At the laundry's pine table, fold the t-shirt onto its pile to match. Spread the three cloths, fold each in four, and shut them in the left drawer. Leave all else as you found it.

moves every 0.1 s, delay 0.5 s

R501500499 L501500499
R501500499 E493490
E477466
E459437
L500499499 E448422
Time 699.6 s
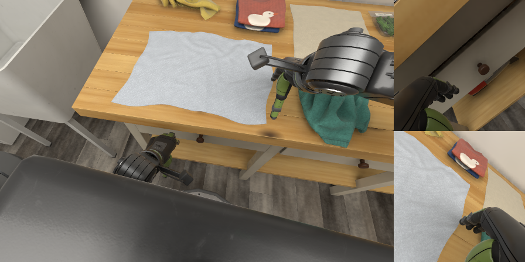C564 R549595319499600500523500597096t515488623i521606624m504606625r487607622l472604602e617558271 L480648295500600500476500403096t515512623i521394624m504394625r487393622l472396602e428619213 E514563

E453429
E469454
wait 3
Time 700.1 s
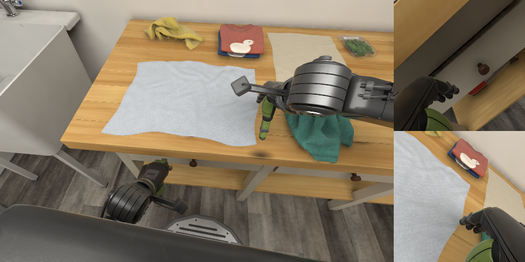C555 R539599321500600500513500599096t515488623i521606624m504606625r487607622l472604602e612561281 L473651291500600499486500401096t515512623i521394624m504394625r487393622l472396602e430622204 E508554

hold
hold
hold
E496500
E477500
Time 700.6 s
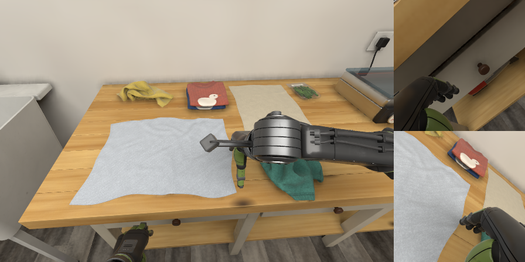C543 R526603324500600500499500600096t515488623i521606624m504606625r487607622l472604602e604566294 L465655285501600500500500400096t515512623i521394624m504394625r487393622l472396602e434627192 E500542

E446500
E412500
E385500
E374500
E381500
E406500
E441500
hold
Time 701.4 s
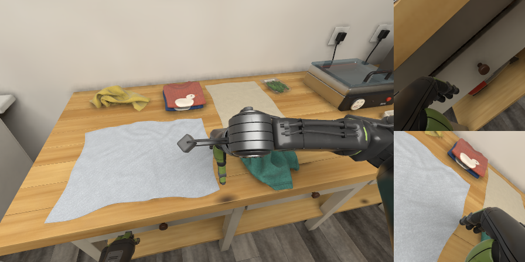C543 R509603327500600499481500598096t515488623i521606624m504606625r487607622l472604602e590566311 L455655277501600500518500402096t515512623i521394624m504394625r487393622l472396602e442627181 E490542

hold
hold
hold
hold
hold
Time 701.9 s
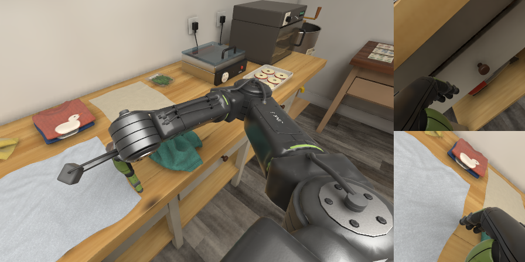C543 R453603316500600499432500573096t515488623i521606624m504606625r487607622l472604602e531566347 L435655245501600500568500427096t515512623i521394624m504394625r487393622l472396602e476627157 E457542

R508489507
R516478514
R522475519
R524479522
R526483525
R529487527
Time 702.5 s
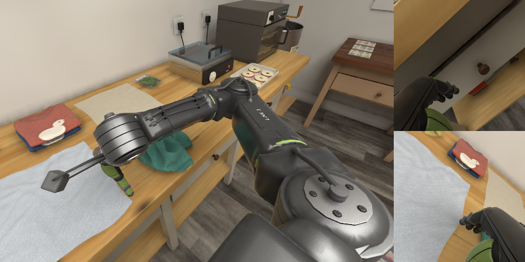C543 R450603314500600499429501570096t515488623i521606624m504606625r487607622l472604602e526566348 L435655243501600500571500429096t515512623i521394624m504394625r487393622l472396602e478627156 E455542

R531493528
R531498529
R530500529
R529500528
R527500526
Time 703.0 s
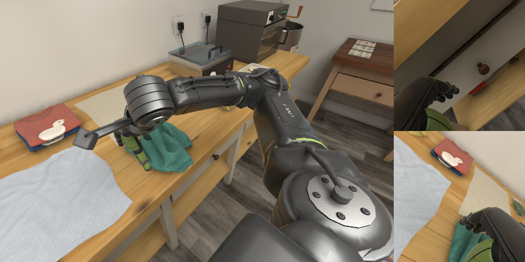C543 R462592326500600500429500570096t515488623i521606624m504606625r487607622l472604602e543561349 L435655243501600500571500429096t515512623i521394624m504394625r487393622l472396602e478627156 E455542

R525500524
R522500520
R518500517
R511500510
R505500503
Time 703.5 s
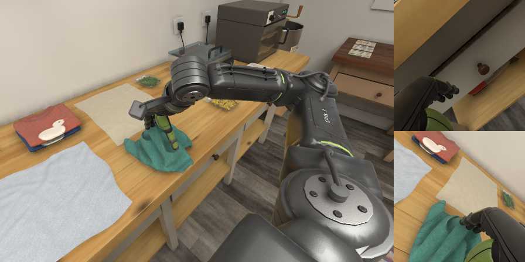C543 R477591341500600499429500570096t515488623i521606624m504606625r487607622l472604602e567560343 L434655243501600500571500429096t515512623i521394624m504394625r487393622l472396602e478627156 E455542

hold
hold
hold
hold
R502500500
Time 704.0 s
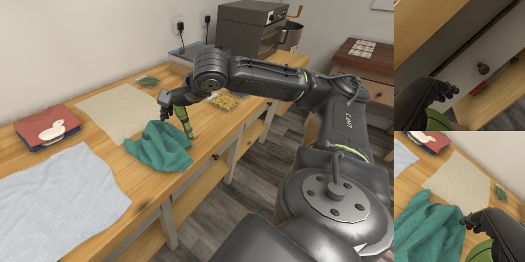C543 R485591350500600500429500570096t515488623i521606624m504606625r487607622l472604602e579559337 L434655243501600500571500429096t515512623i521394624m504394625r487393622l472396602e478627156 E455542

R503500500
hold
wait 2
B500498500
B499492501
B498482502
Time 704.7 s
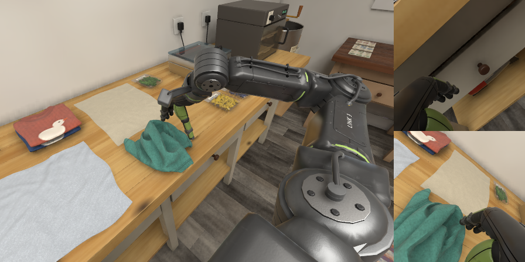C543 R485591350500600500429500570096t515488623i521606624m504606625r487607622l472604602e580559336 L434655243501600500571500429096t515512623i521394624m504394625r487393622l472396602e478627156 E455542

B498472503
B497463505
B497455506
B496449507
B496444507
B495440508
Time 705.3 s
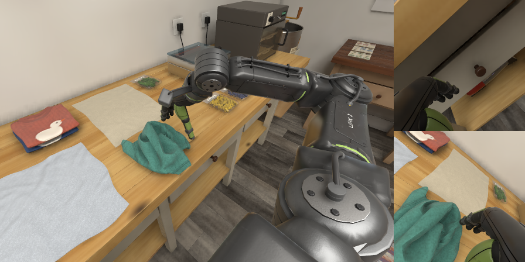C543 R486590350500600500429500570096t515488623i521606624m504606625r487607622l472604602e580559336 L435655244501600500571500429096t515512623i521394624m504394625r487393622l472396602e478627156 E455542

B495438508
B495437508
B495438508
B496440507
B496442507
